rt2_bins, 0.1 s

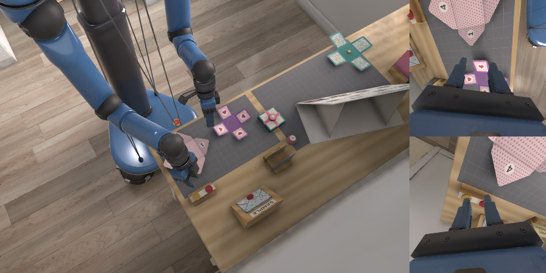R 566 -104 85, 32 8 -94, -48 87 -9, 28. L 421 90 99, 32 -12 -94, -83 44 -34, 46. Base. Camera 813 -279 1181, -29 26 -92, 63 78 2

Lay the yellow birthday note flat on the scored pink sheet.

0 128 128 128 128 128 128 178 128 128 128 128 128 128 131 132 122 135
